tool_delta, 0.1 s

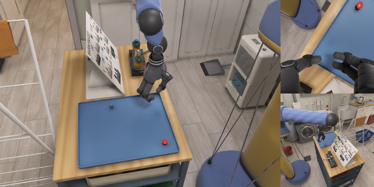R 63 749 785, 0 100 1, -75 0 -66, 30, tips 0 -27 159, 15 25 160, -15 26 161. Camera 837, 0 69 73, 100 0 0

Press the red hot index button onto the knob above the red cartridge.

R546527508499501492501t500500500i500500500m500500500
